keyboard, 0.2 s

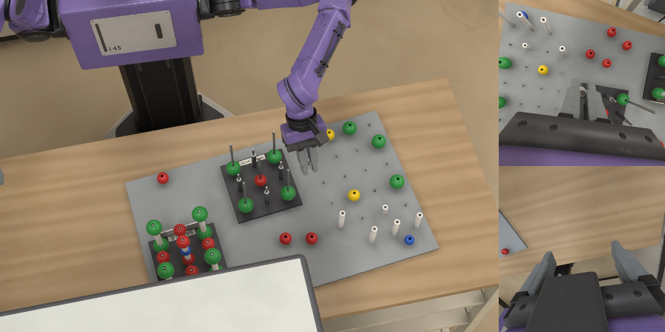R -664 1453 744, 0 100 0, -99 0 -13, 94. L 75 1544 810, 13 90 -41, -95 0 -30, 13. Base. Camera 2542, -4 88 47, 100 4 0

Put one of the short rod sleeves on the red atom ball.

L> a43 r5 w17 x6
